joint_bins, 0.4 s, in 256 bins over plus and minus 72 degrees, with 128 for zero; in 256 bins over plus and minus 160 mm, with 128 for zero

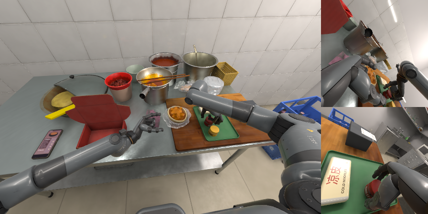R joints 46 57 -58 93 62 -116 167, 530 -359 68, 0 0 -100, -58 -81 0, 62, tips 17 8 123, 27 86 124, 6 87 124, -13 41 66. L joints 28 51 -59 117 126 10 20, 490 -55 141, -2 -100 1, -99 2 12, 53, tips 16 1 123, 28 -93 125, 6 -43 74, -13 -40 66. Torso joints 672. Base. Head -8 46. Camera 130 -11 628, 69 -10 -72, -14 -99 0

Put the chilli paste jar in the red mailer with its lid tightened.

132 131 124 130 133 129 130 164 128 128 128 128 128 128 128 128 128 128 128 129 128 128 128 128 128 128 128 140 128 128 128 128 128 128 128 128 128 128 128 128 128 128 128 128 128 128
